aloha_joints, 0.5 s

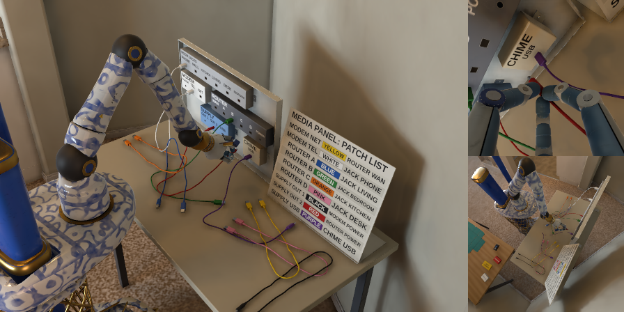R joints -3 37 -26 128 -38 -37 -147, 574 -128 920, 72 -3 -69, -69 4 -72, 5, tips 0 -17 146, 6 0 142, -9 0 142. Torso joints 571. Base. Camera -570 -1078 2030, 62 50 -60, 63 -78 0
[-0.051, 0.648, -0.453, 2.233, -0.670, -0.646, -2.562, 0.04, 0.000, -0.017, 0.146, 0.006, 0.000, 0.142, -0.009, 0.000, 0.142, 0.571, 0.000, 0.000, 0.000]

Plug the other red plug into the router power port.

[0.038, 0.387, -0.435, 2.158, -1.012, -0.345, -2.211, 0.04, 0.000, -0.017, 0.146, -0.008, -0.003, 0.133, 0.006, -0.002, 0.133, 0.571, 0.000, 0.000, 0.000]
